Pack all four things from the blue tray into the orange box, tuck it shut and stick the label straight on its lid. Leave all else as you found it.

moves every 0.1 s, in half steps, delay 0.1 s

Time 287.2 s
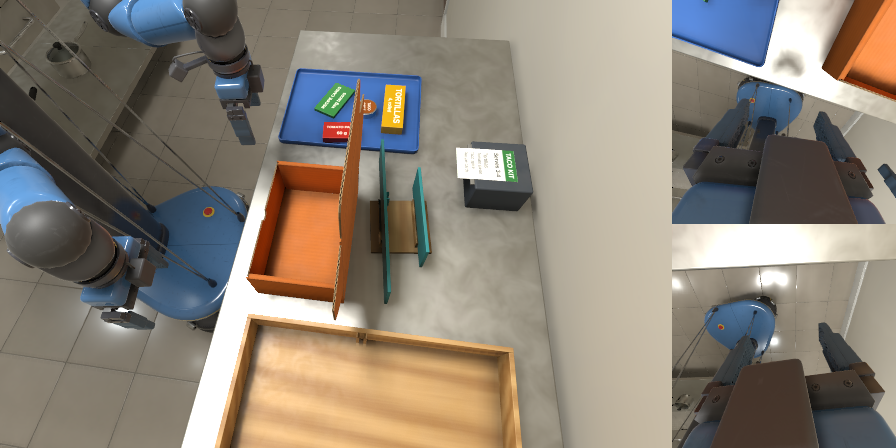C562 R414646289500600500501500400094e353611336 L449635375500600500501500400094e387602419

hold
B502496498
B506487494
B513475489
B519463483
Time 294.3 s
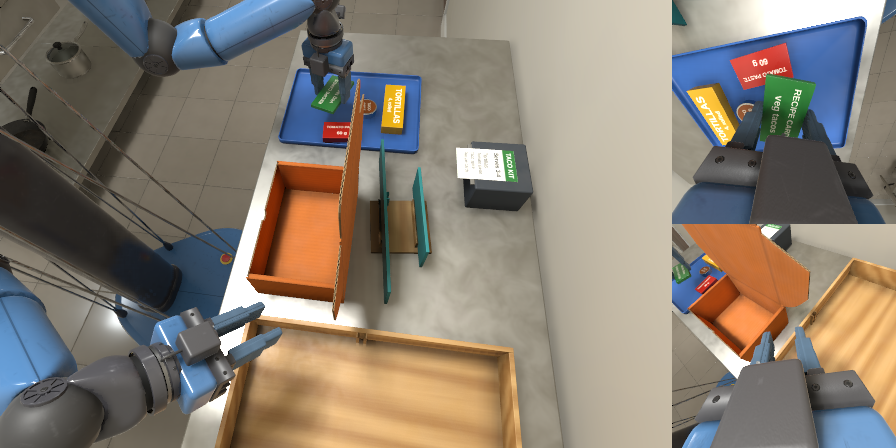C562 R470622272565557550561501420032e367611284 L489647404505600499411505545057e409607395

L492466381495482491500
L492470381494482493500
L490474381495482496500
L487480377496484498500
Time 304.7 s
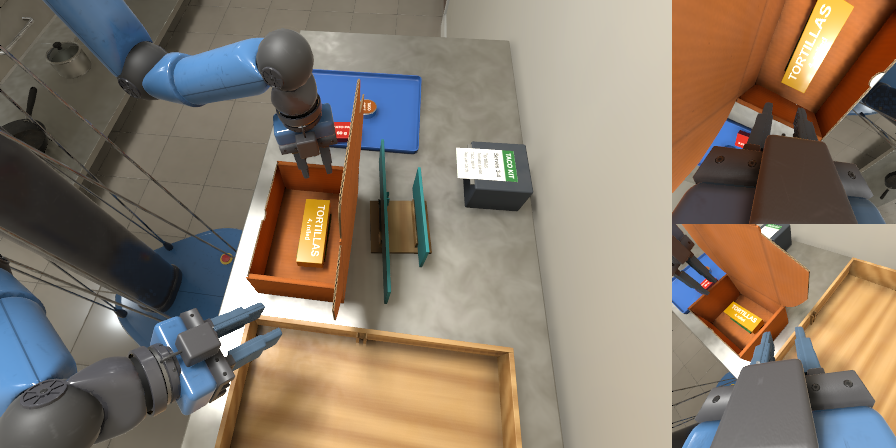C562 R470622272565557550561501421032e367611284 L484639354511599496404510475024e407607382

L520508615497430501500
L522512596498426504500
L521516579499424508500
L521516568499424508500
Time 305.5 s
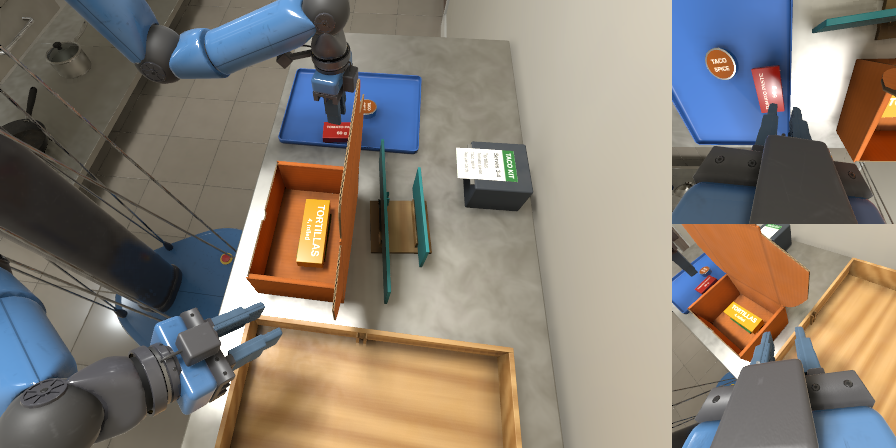C562 R470622272565557550561501420032e367611284 L492644387502600501474501403020e413606389

L509544525499466502500
L503534512499484502500
L501518503500496500500
hold
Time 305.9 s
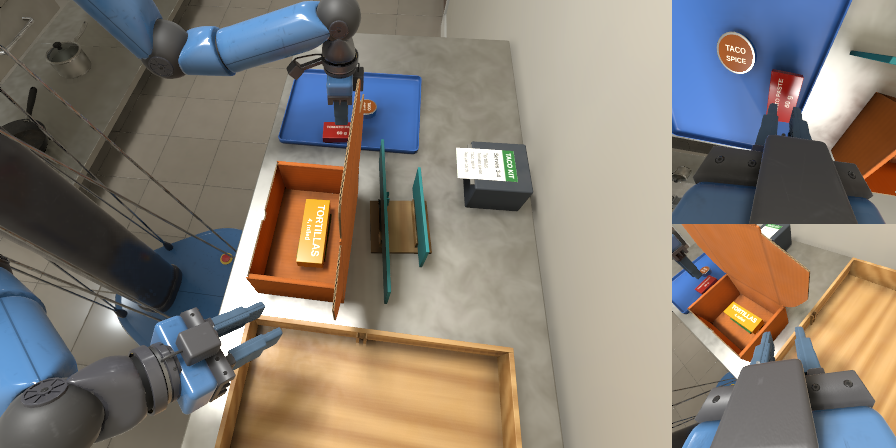C562 R470622272565557550561501420032e367611284 L494652392500600500496500400020e415605391

L498502499
hold
hold
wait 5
L501520503
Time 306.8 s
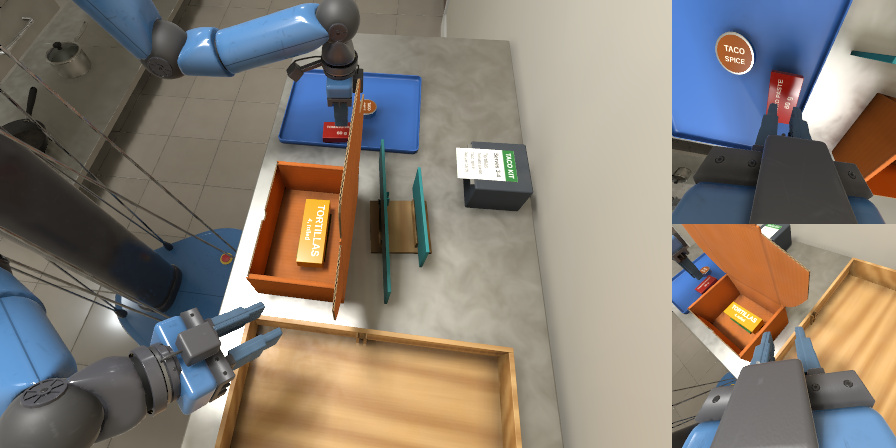C562 R470622272565557550561501421032e367611284 L494653392500600500496500400020e415605391

L503540503
L501542503500502500500
L501534503
L501518509
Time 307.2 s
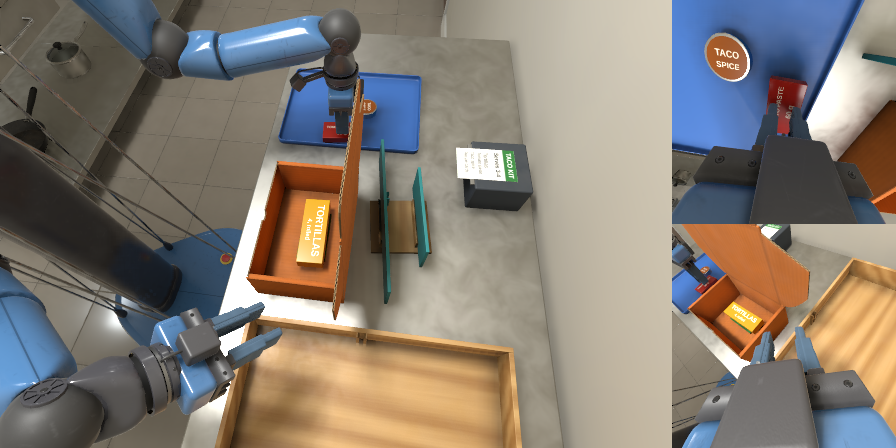C562 R470622272565557550561501420032e367611284 L495660393500600500495500400020e415605391

L499504517
L499502522
L501500522
L501492513
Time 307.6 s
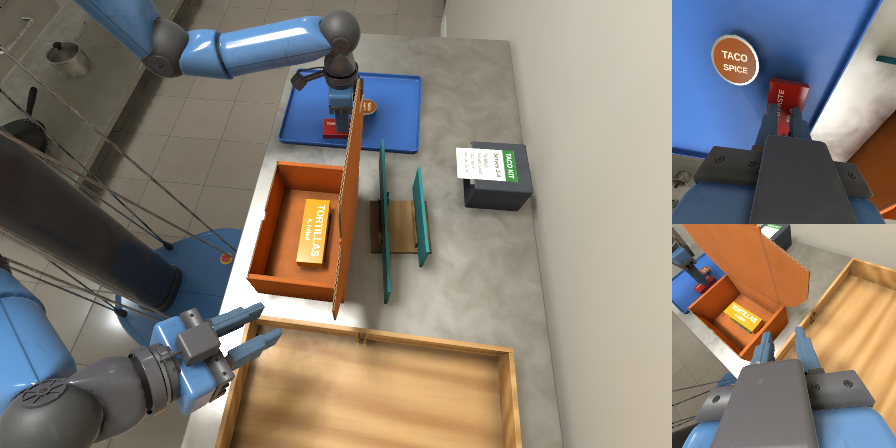C562 R470622272565557550561501421032e367611284 L495661397500600500495500400020e415605393

L500480504502500501540
L500468500500500500540
L501464498500500500540
L500476500500500500540
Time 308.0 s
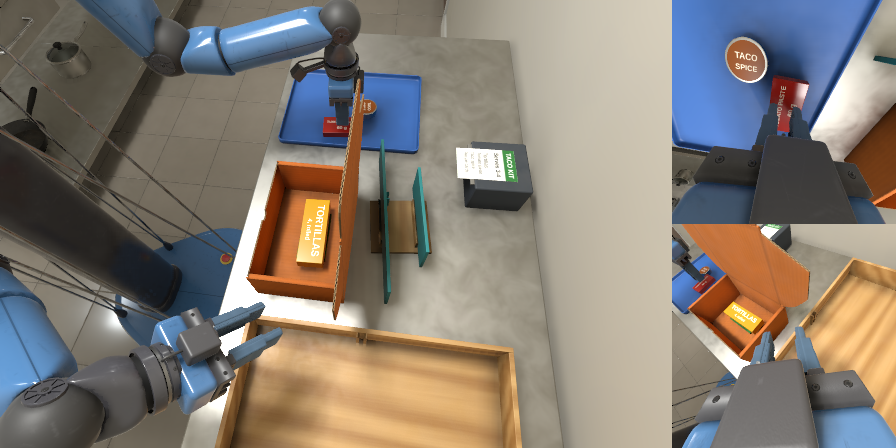C562 R470622272565557550561501421032e367611284 L495656397500600500495500400020e415605393

L500492500500500500540
L500500500500500500540
L500500500500500500529
hold
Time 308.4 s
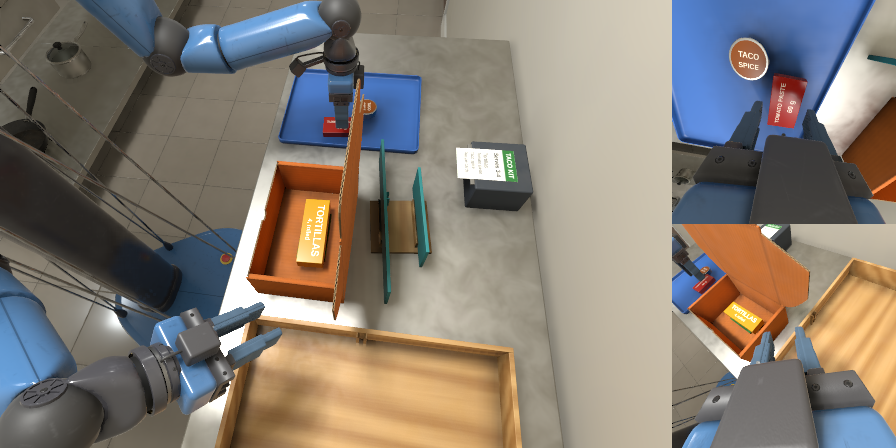C562 R470622272565557550561501421032e367611284 L495655397500600500495500400060e415605393

hold
hold
hold
L501518498
L499538497
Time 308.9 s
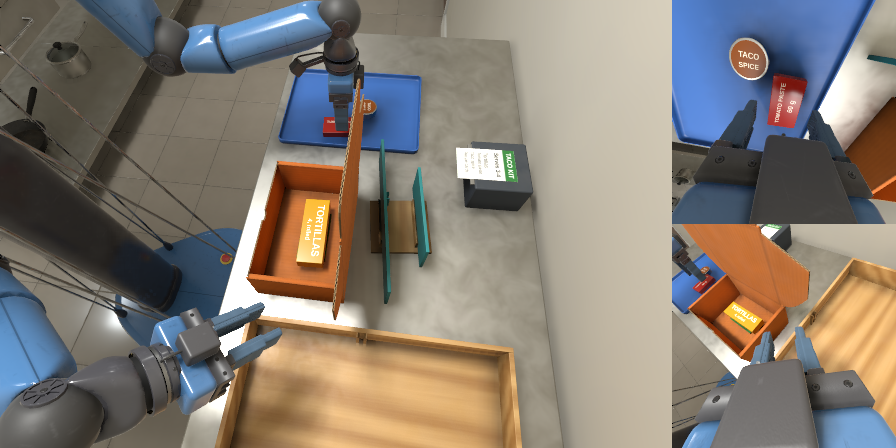C562 R470622272565557550561501421032e367611284 L495655397500600500495500400074e415605393

L499544497
L499540497500498500471
L499524497
L498508499500500500500
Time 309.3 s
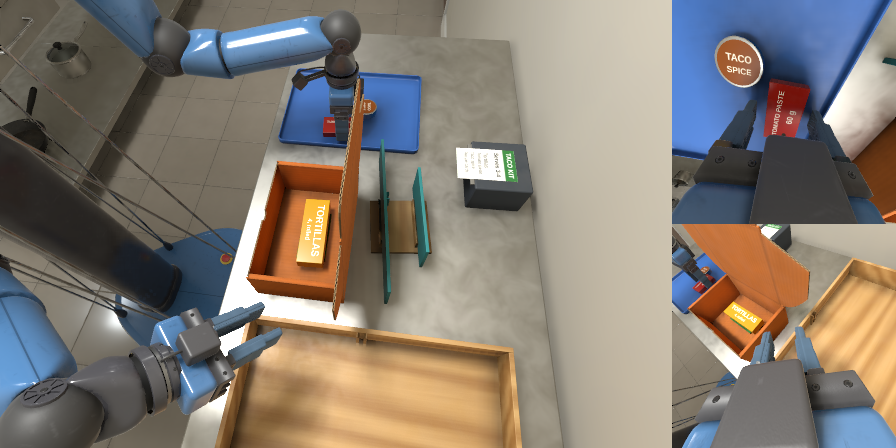C562 R470622272565557550561501420032e367611284 L495664397500600500496500400073e415605393

L500500500
hold
hold
L500494500
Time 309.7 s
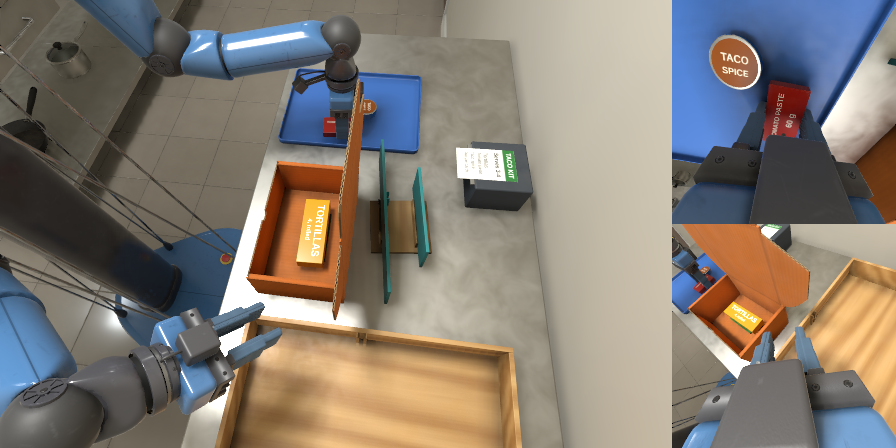C562 R470622272565557550561501421032e367611284 L495664397500600500496500400048e415605393

L500474500500500500496
L498450495500504500500
L492436477502524496500
L485434459502546494500
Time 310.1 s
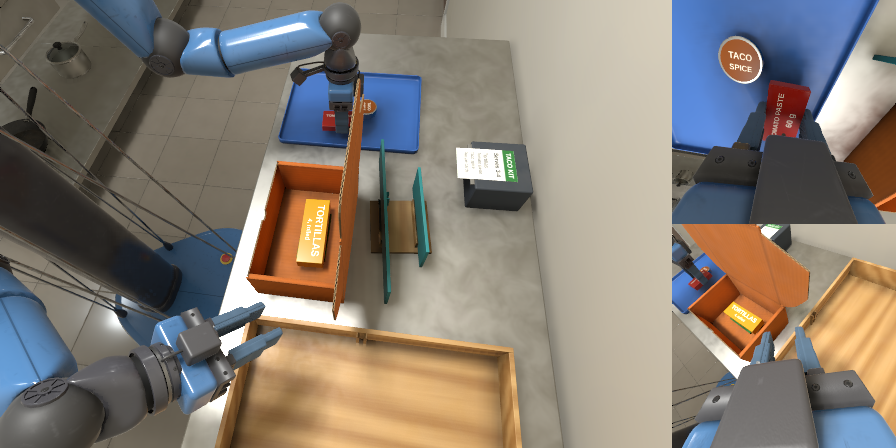C562 R470622272565557550561501421032e367611284 L495657396500600500492500400048e415605392

L482442446503562493500
L481452437502568490500
L479460432501570492500
L479462428503570493500
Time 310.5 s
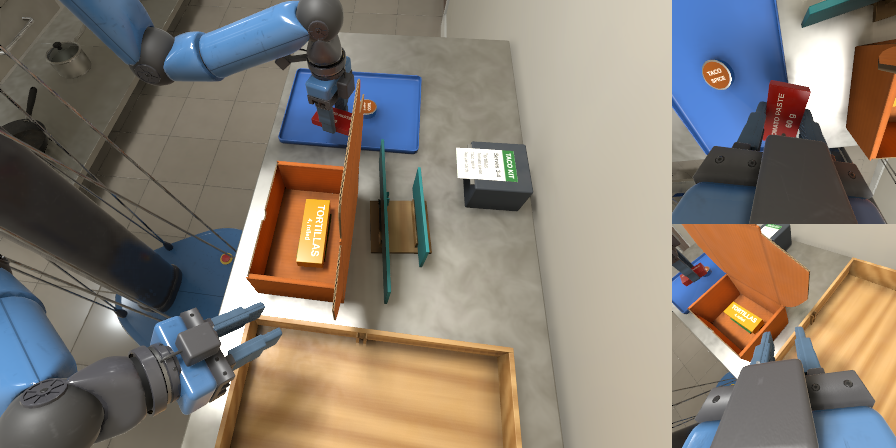C562 R470622272565557550561501421032e367611284 L490644381508600500442505419048e408607388

L480466415502570494500
L479472402502568494500
L481480392501562498500
L482488384502554501500
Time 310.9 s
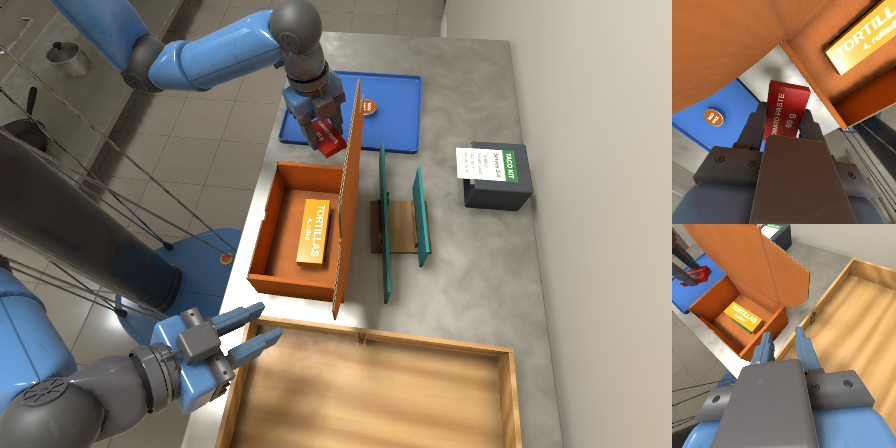C562 R470622272565557550561500420032e367611284 L485638360511599498410509458048e407607384

L484494380501548503500
L484500380501544503500
L486500381503540503500
L486502385502540505500
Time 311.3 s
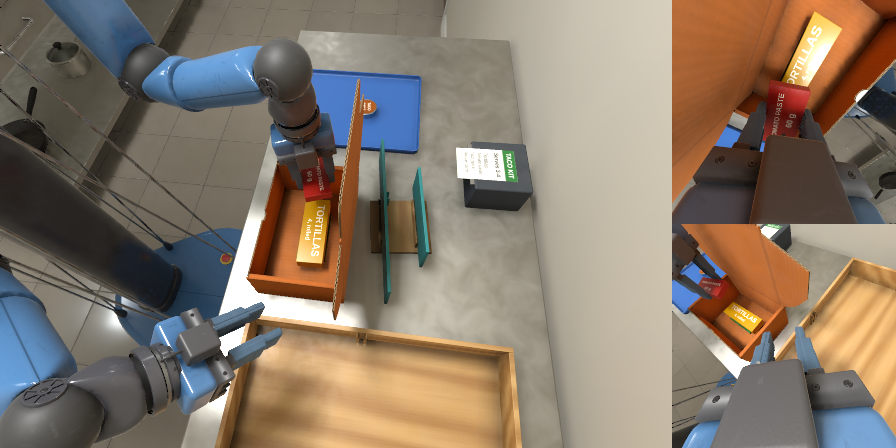C562 R470622272565557550561501420032e367611284 L482637334508600497401508491048e411605374

L488518401501534507500
L489536424503526508500
L492550457505514509500
L497552488506504507500
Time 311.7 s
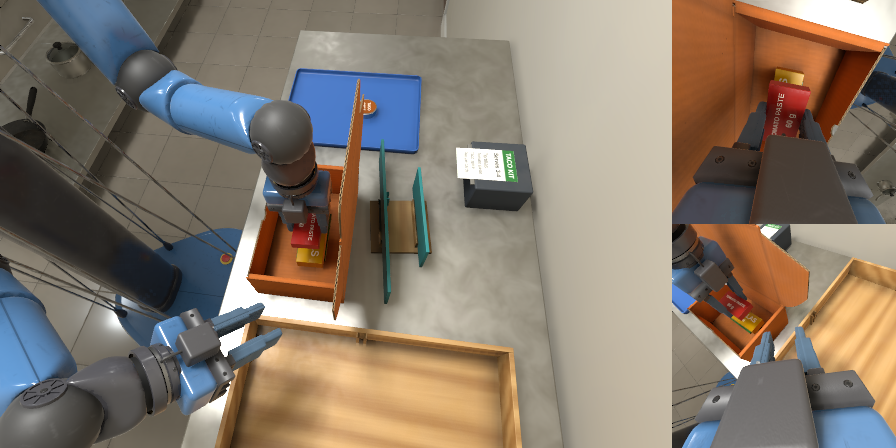C562 R470622272565557550561501420032e367611284 L479643317503600498401503511048e415601367

L499532502503500503500
L500510504
hold
hold
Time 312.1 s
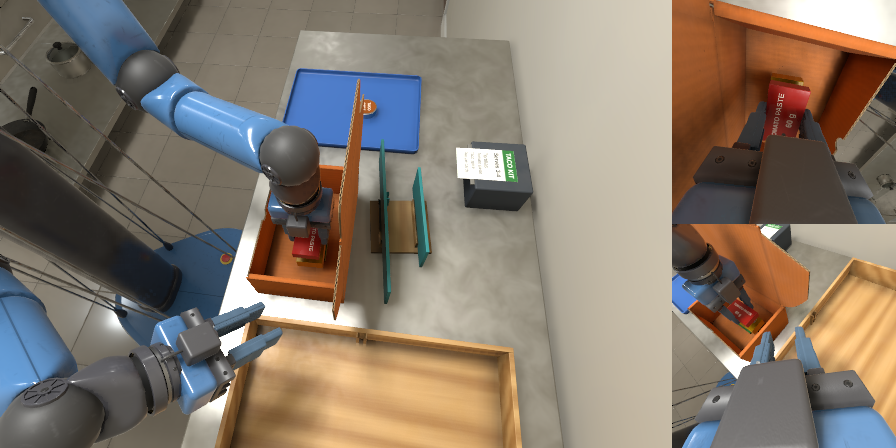C562 R470622272565557550561501421032e367611284 L479649317500600500401500512048e416601365

L498514499
L498530499
L499534502499502502500
L499530502500502500528
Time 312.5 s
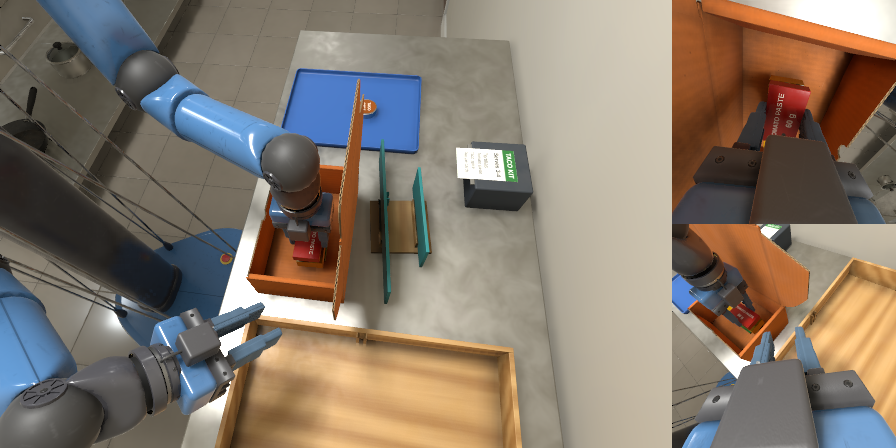C562 R470622272565557550561501420032e367611284 L479653317500600500401500512048e416601365

L500518500
hold
hold
hold
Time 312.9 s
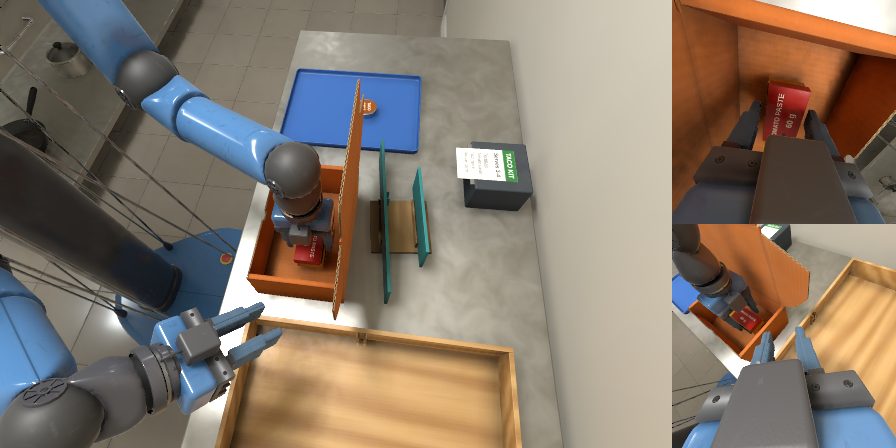C562 R470622272565557550561501420032e367611284 L479657317500600500401500513076e415601366

hold
L499496502
L500474500496500498500
L502446501495500496500
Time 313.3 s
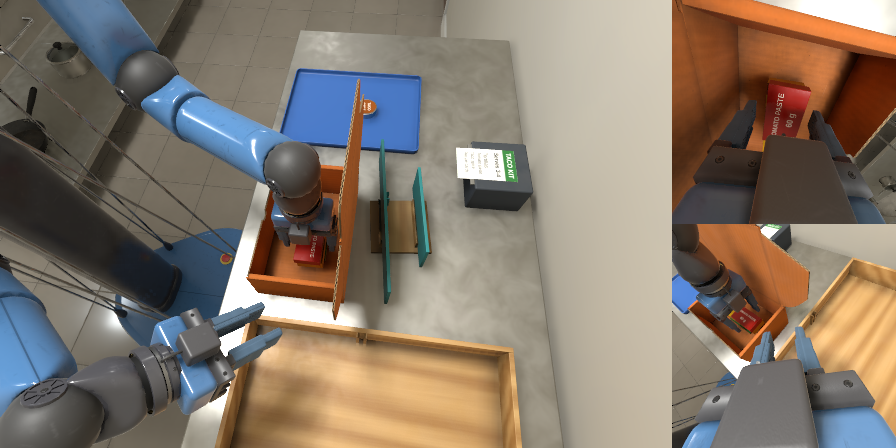C562 R470622272565557550561501420032e367611284 L479656317500600500401500513076e415601366

L502416510496500494500
L504404526495500491500
L507434564497500492500
L510474602500500496500
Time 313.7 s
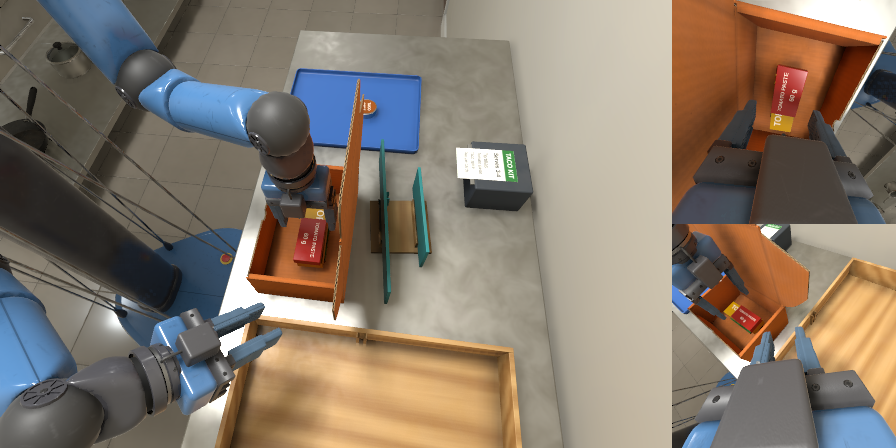C562 R470622272565557550561501421032e367611284 L480637324506600496401507513076e413603370

L515496622502500496500
L514502626502500494500
L512504625502500494500
L514504624
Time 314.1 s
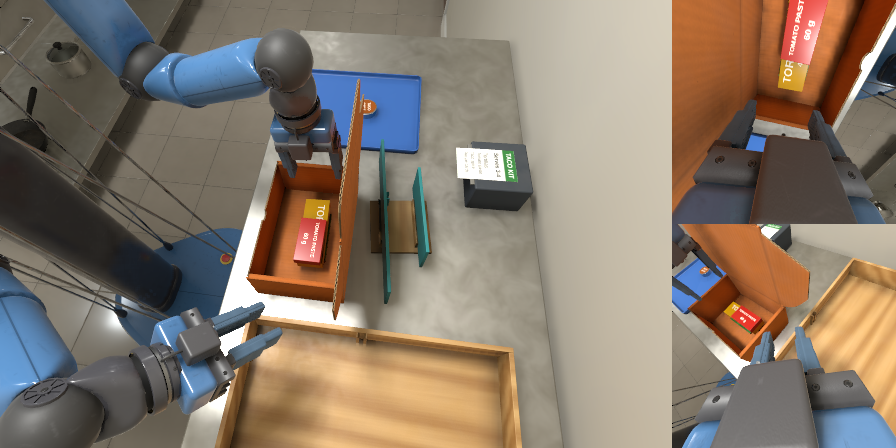C562 R470622272565557550561501421032e367611284 L483637351510599496401510513076e408607381

L520506622503500497500
L524508621
L535512617504500502500
L545516613503498503500
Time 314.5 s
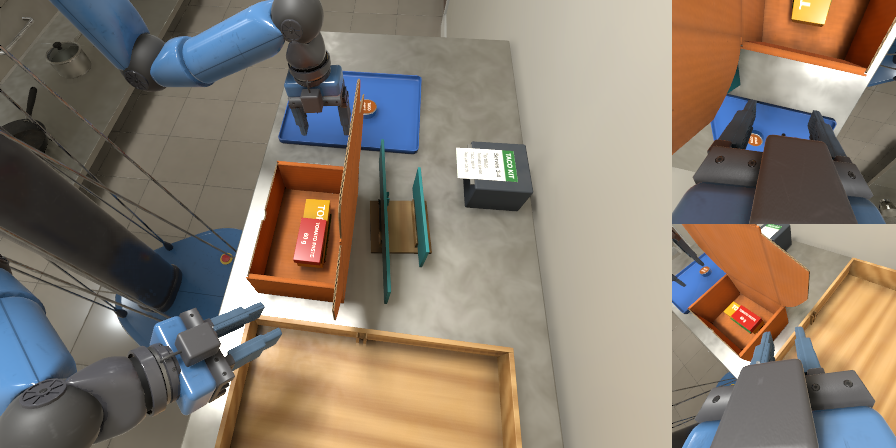C562 R470622272565557550561501421032e367611284 L489639377511599498401511513076e408607388

L557518610504498506500
L564522604502500510500
L569522599502500512500
L566524594502500510500
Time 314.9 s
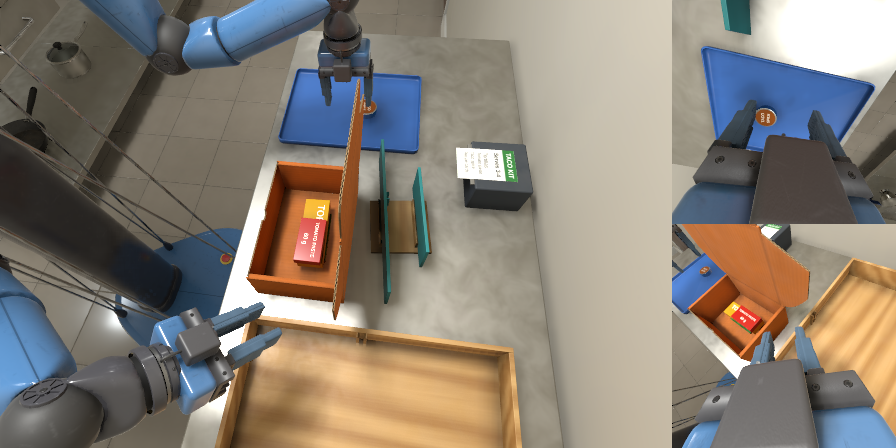C562 R470622272565557550561501420032e367611284 L500643397505600498401505512076e417604392

L550536571503500508500
L529548543
L513538521502500501500
L504520506
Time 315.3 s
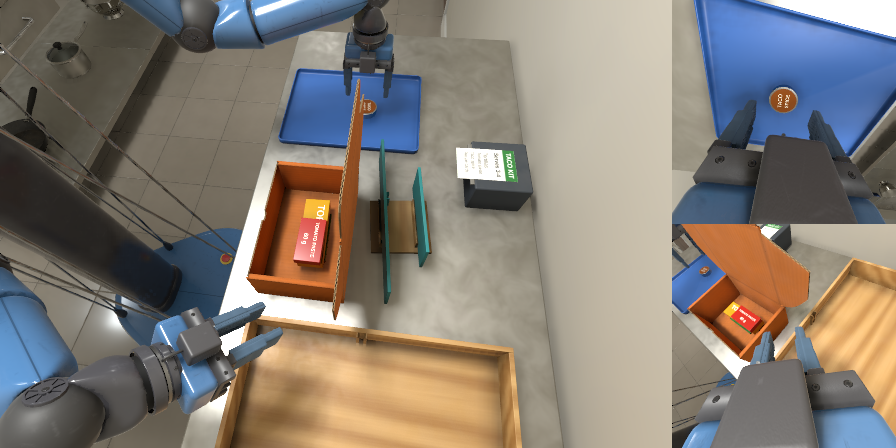C562 R470622272565557550561501420032e367611284 L510652411500600499401500512076e431597399

hold
L501502498
hold
hold
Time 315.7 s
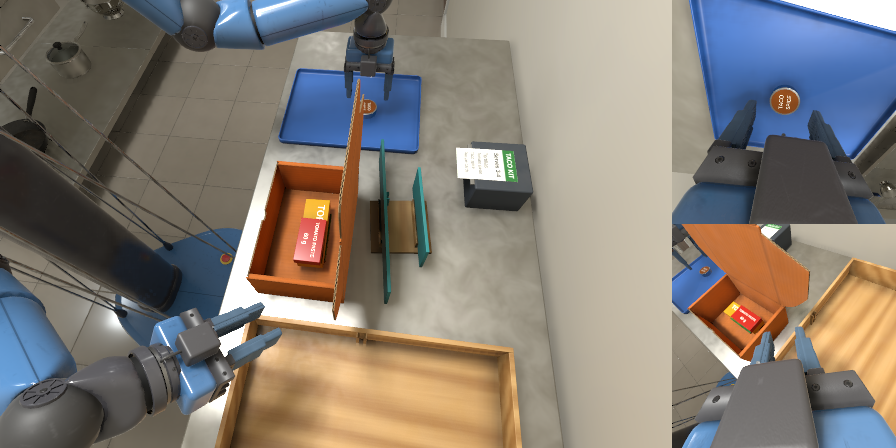C562 R470622272565557550561501420032e367611284 L510653411500600500401500512076e431597399

L498522499
L498546499
L499554497
L499548497500502500471
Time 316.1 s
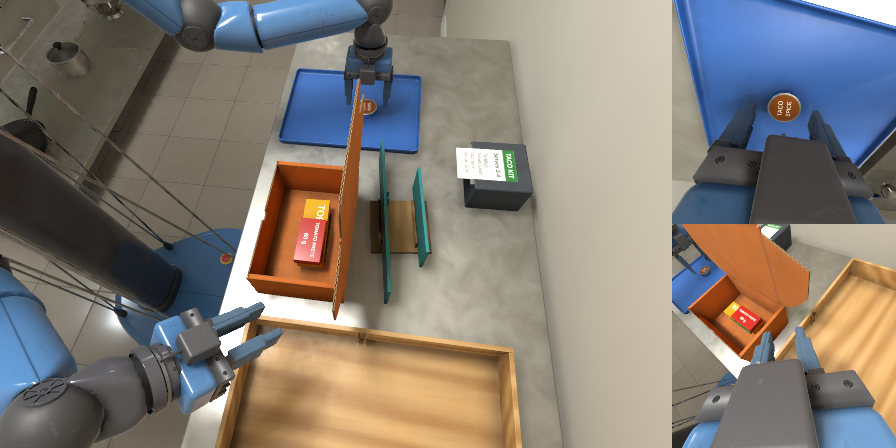C562 R470622272565557550561501420032e367611284 L510659411500600500401500512076e431597399

L498530499
hold
hold
hold
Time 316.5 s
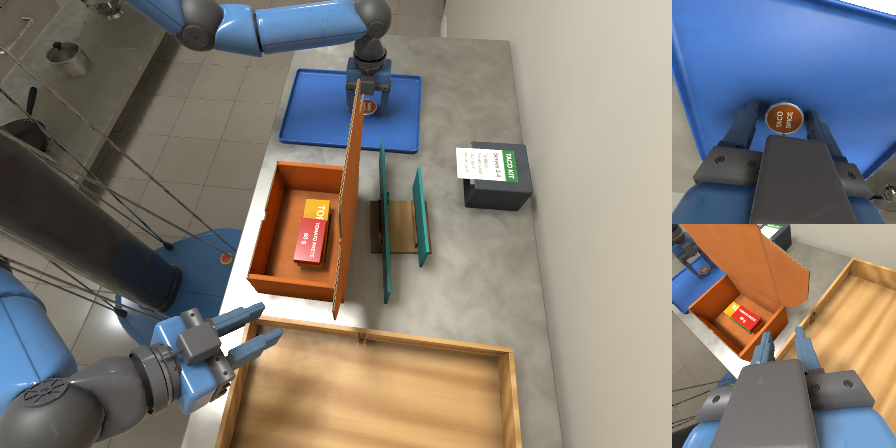C562 R470622272565557550561501420032e367611284 L509665411500600500401500513055e431596398

hold
L500496500
L501474498
L496452494
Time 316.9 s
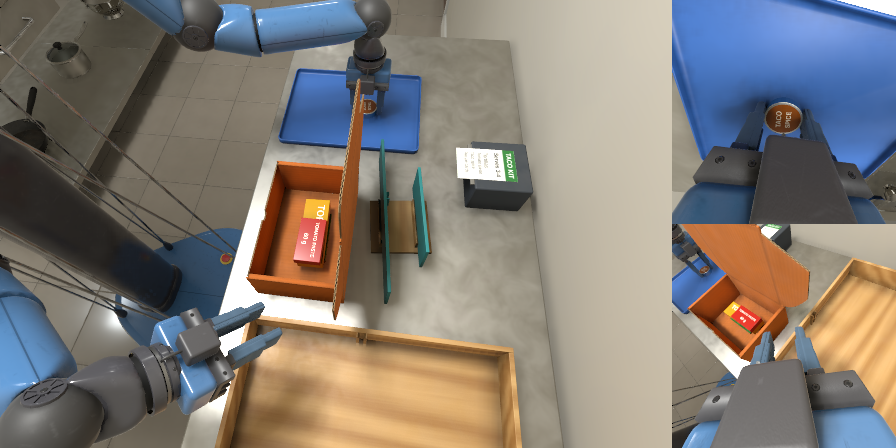C562 R470622272565557550561501421032e367611284 L509662410500600500401500513050e431597398

L478438471500500496500
L456434444499500491500
L443440425499500491500
L437446414499500491500
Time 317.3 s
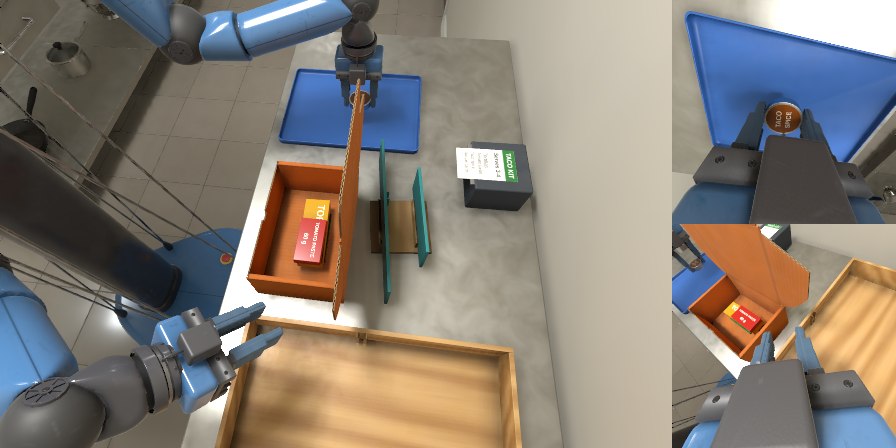C562 R470622272565557550561501421032e367611284 L502649400505600500401505513050e420603394

L437454408498500490500
L443460404497500492500
L453468397498500495500
L460476389496500498500
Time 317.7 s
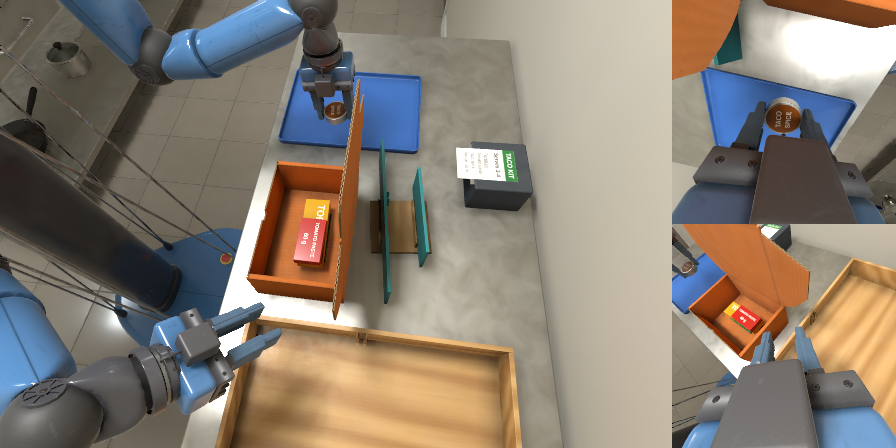C562 R470622272565557550561501421032e367611284 L490640382512599499402512513050e409607389

L472486383
L481492381497500503500
L485496378497500503500
L488502382496500505500
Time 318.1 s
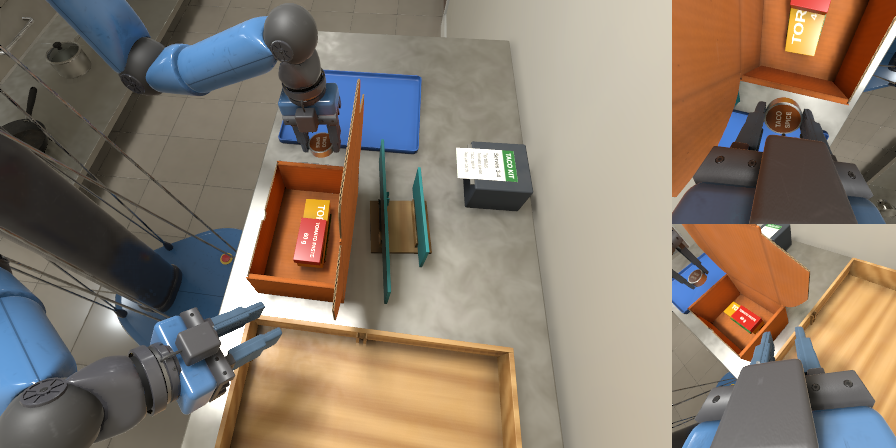C562 R470622272565557550561501420032e367611284 L484638357511599498401511513050e407607383

L487520399499500508500
L490536422502500512500
L493550456503500512500
L495552487505500513500
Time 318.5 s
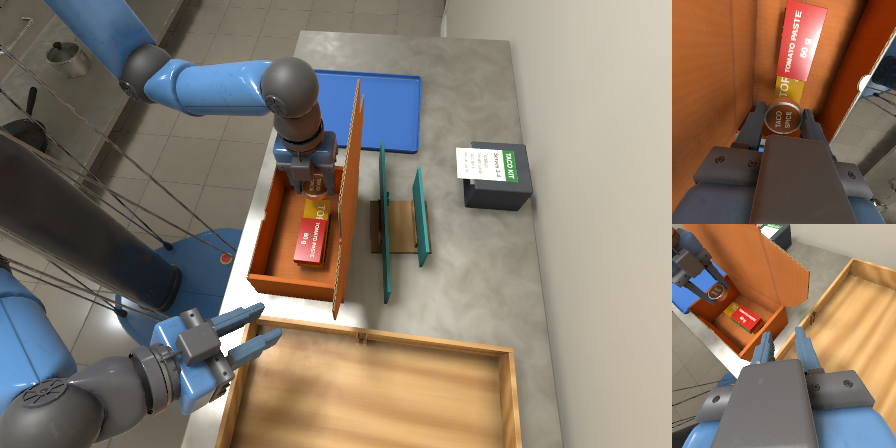C562 R470622272565557550561501420032e367611284 L482645336503600499401503513050e412605375

L497532501
hold
L499500502
hold
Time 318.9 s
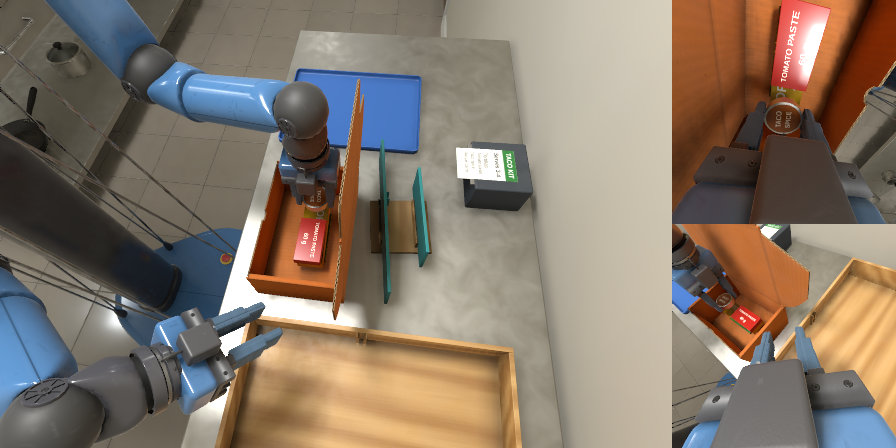C562 R470622272565557550561501421032e367611284 L481649337500600500401500513050e412604374

L500502500
L500514500500502500500
L499528502
L499534502
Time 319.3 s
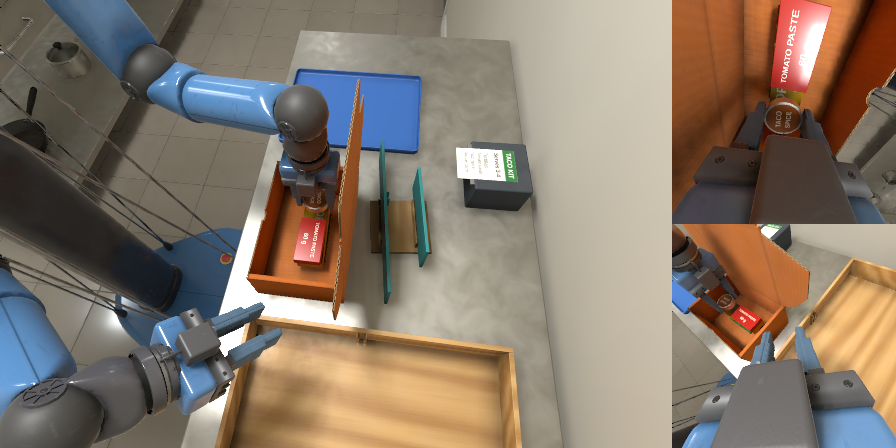C562 R470622272565557550561501420032e367611284 L481651337500600500401500513050e412604374

L500530500500500500516
L498518499
hold
hold
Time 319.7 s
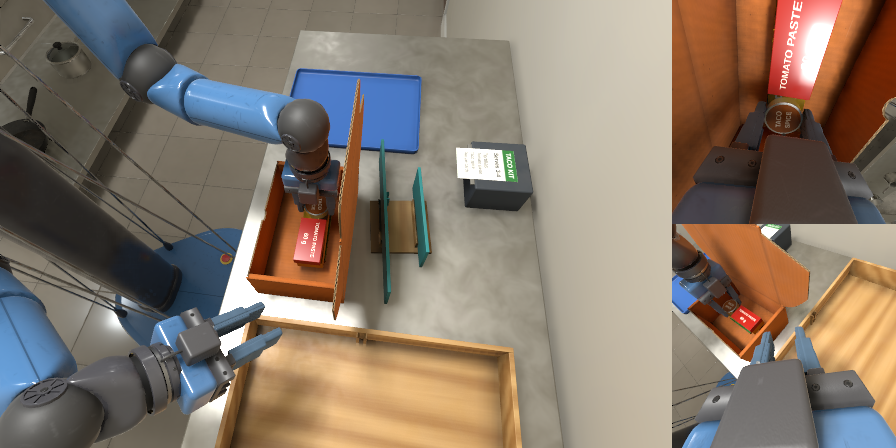C562 R470622272565557550561501421032e367611284 L481657337500600500401500514050e412605375

hold
hold
L500494500
L502474501497500497500
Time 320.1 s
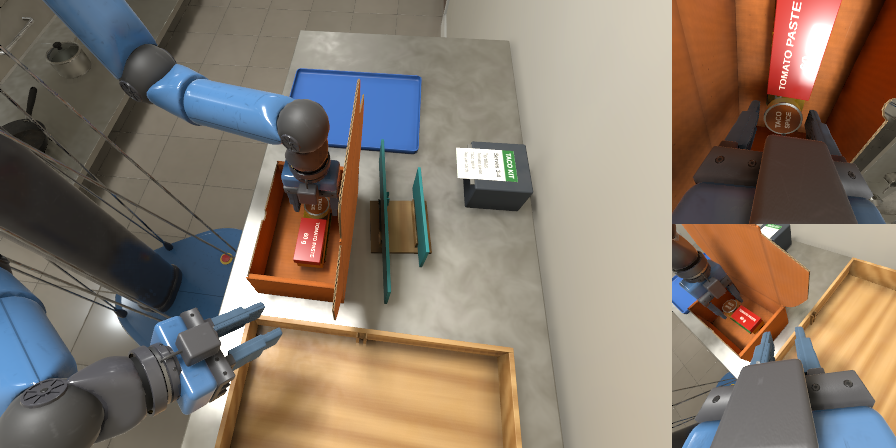C562 R470622272565557550561501421032e367611284 L481656337500600500401500514066e412605375

L501448503494500493466
L501424518486494492500
L501412538475486492500
L498422565463478495500
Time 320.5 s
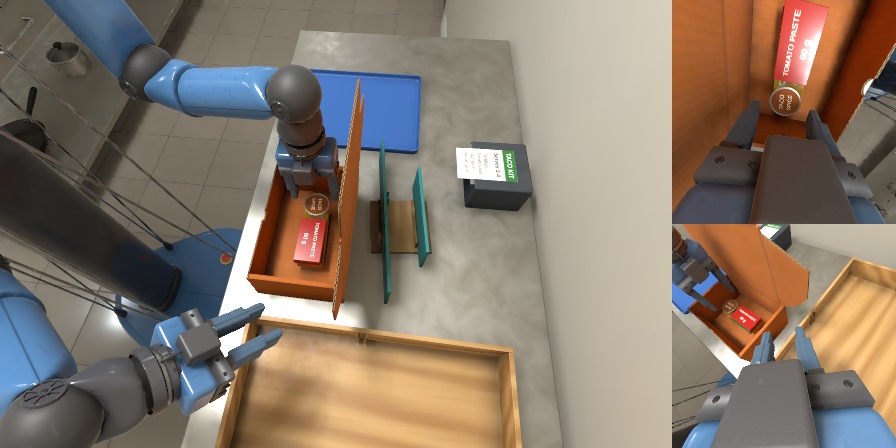C562 R470622272565557550561501421032e367611284 L482641341506599489401507508062e409606379

R502498501 L496440590453470497500
R515488504497492501500 L498448601448468499500
R530478506494484504500 L500446600448468499500
R544470504493478506500 L515440591448470499500
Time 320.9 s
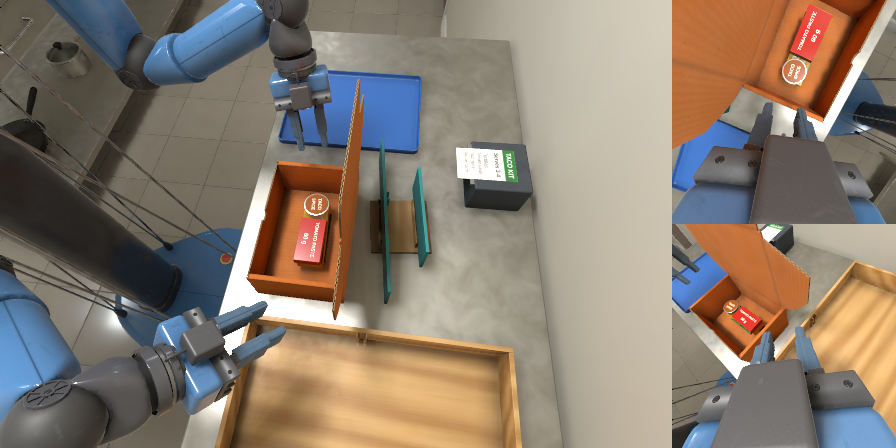C562 R473619273561559552565500424032e373611281 L481628361514589456402506482032e401609390

R553466503492474508500 L534434578451474498500
R555464504492472508500 L562430542463488499500
R555464504492472508500 L585432506477500499500
R553464503491472507500 L587442485487506499500
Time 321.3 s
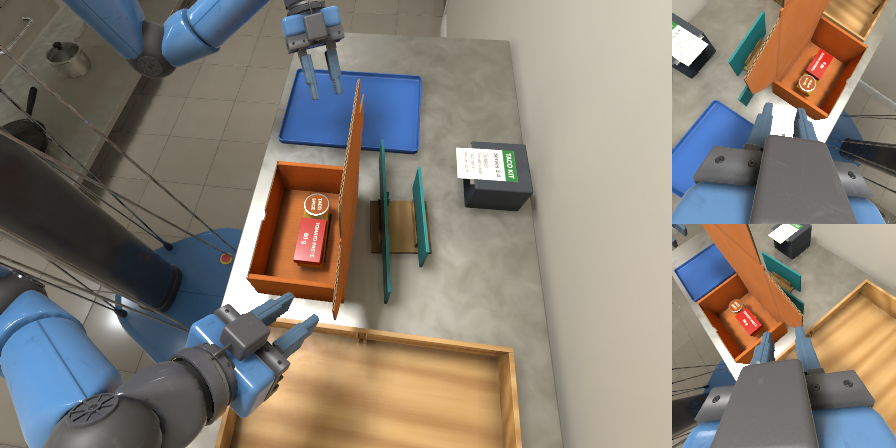C562 R483612273548564559578500437032e387608273 L491615372520573435404501471032e406608395

R547468503491476505500 L572456479492508499500
R530476502494484504500 L544472484496506498500
R513486501497492501500 L518484493
R501492503500496500500 L503492497
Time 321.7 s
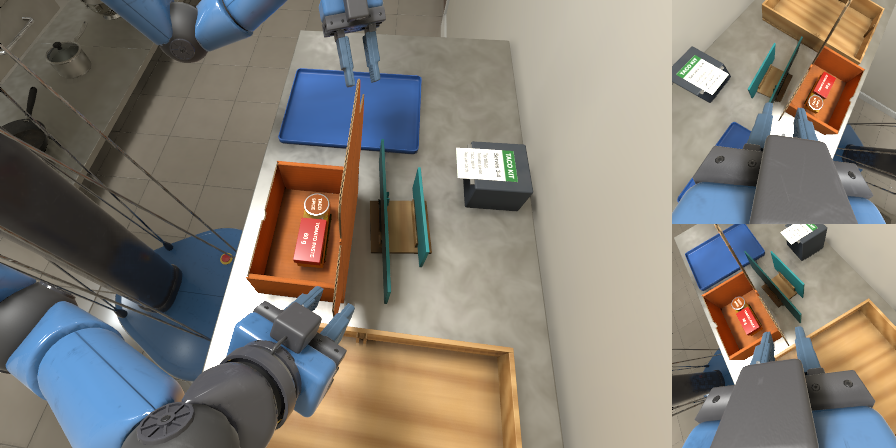C562 R492607274536569562587500450032e404601267 L505607368517570430403499475032e423601398

R497496501
hold
hold
hold
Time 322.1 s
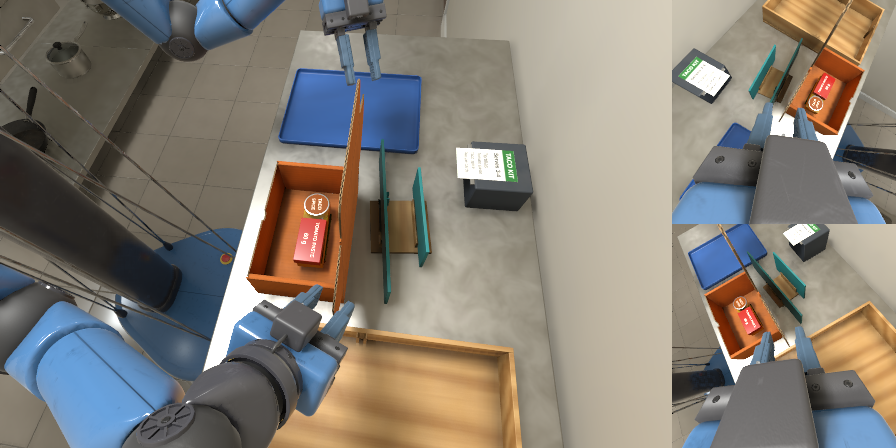C562 R492606274535569563587500451032e406600267 L505606368518570431403500475032e424601397

hold
R500514515500492500503 L497514488498512499500
R501526529500480500500 L492526473498522499500
R502534536500474500500 L493534465500526500500
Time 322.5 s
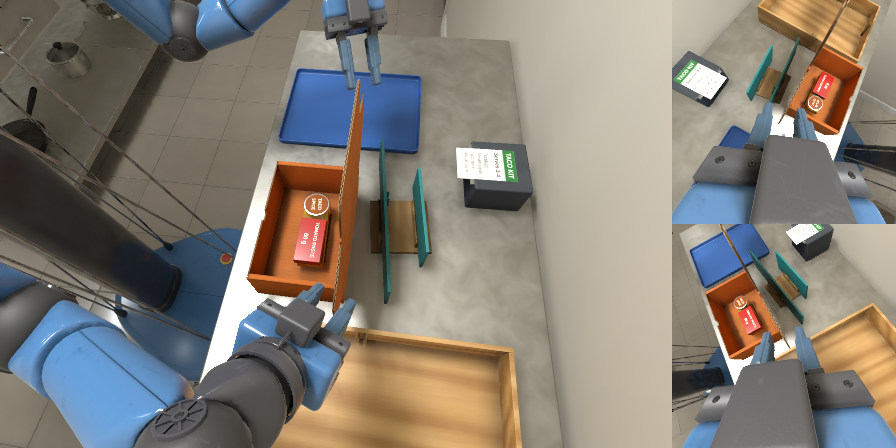C562 R492608276532569564589500455032e406600267 L504608366514569429402500481032e424601397

R504538537500472500500 L494538463500528500500
R505538535500474500500 L494536463500528500500
R503530529500478500471 L494530469501524498474
R499516517498486499500 L494516482
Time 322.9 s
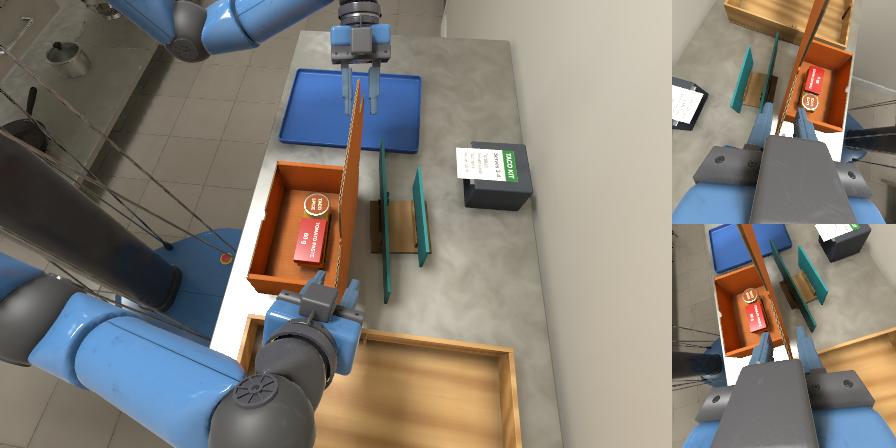C562 R493617285517569570597500476035e410599269 L503617357498569428400500504032e428599394

L498504495500504500500
R497498501500500500500
hold
hold
